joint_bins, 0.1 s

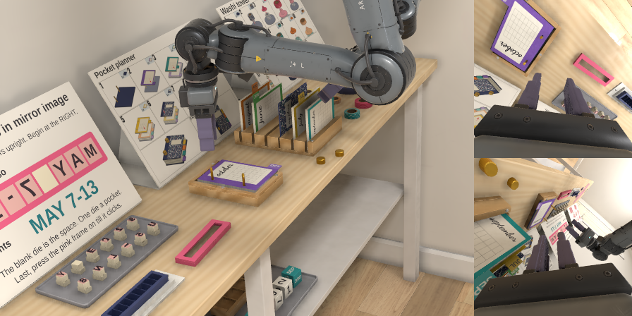R joints 13 56 -97 114 20 7 59, 183 -40 153, 32 88 -35, -63 48 61, 19. L joints -20 1 4 122 10 -102 13, 309 282 160, 0 0 -100, -43 90 0, 42. Torso joints 691. Base. Camera -454 1442 770, 47 -77 -43, -87 -48 -9

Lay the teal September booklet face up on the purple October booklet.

137 142 127 137 114 125 116 52 128 128 128 128 128 128 128 114 128 128 128 128
